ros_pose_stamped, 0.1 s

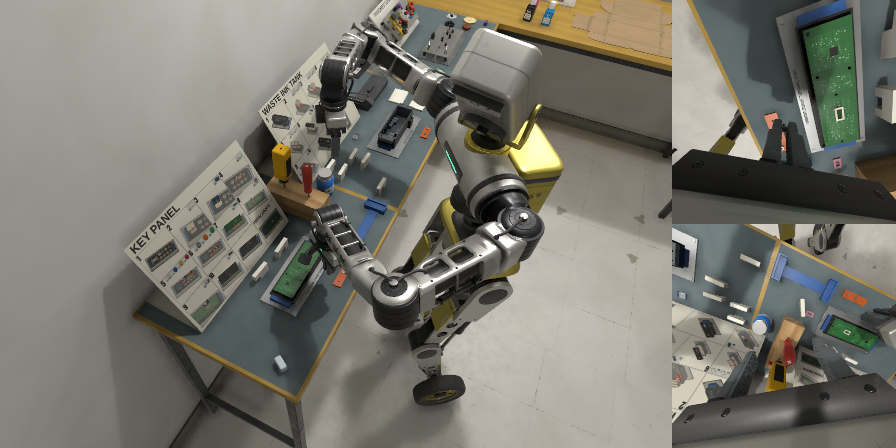R 359 -199 1132, 1 -1 -100, 1 100 -1, 76. L 409 61 924, 0 0 -100, 41 -91 0, 8. Base. Camera 519 721 1960, -12 -61 -78, -99 16 2
right_pose: {position: {x: 0.3588, y: -0.1995, z: 1.1323}, orientation: {x: 0.003, y: 1.000, z: -0.005, w: 0.003}}
right_gripper: {position: 0.0762}
left_pose: {position: {x: 0.4089, y: 0.0605, z: 0.9240}, orientation: {x: 0.977, y: 0.212, z: 0.000, w: 0.001}}
left_gripper: {position: 0.0079}
base: {forward: 0.0000, left: 0.0000, turn_left: 0.000}

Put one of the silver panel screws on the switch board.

right_pose: {position: {x: 0.3593, y: -0.1997, z: 1.1321}, orientation: {x: 0.003, y: 1.000, z: -0.004, w: 0.002}}
left_pose: {position: {x: 0.4623, y: 0.0494, z: 0.9337}, orientation: {x: 0.977, y: 0.211, z: 0.000, w: 0.001}}
left_gripper: {position: 0.0058}
base: {forward: 0.0001, left: -0.0001, turn_left: 0.000}
